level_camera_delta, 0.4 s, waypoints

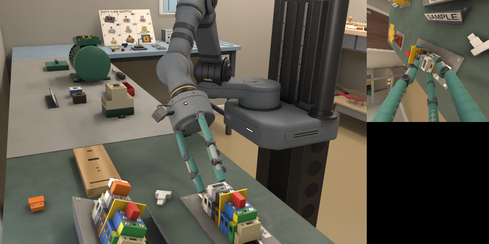R 67 376 669, 29 64 -71, -93 37 -4, 47. Base. Camera 437, 0 35 94, 100 -1 0

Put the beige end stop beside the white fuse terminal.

R500507500502500501487 B500500500
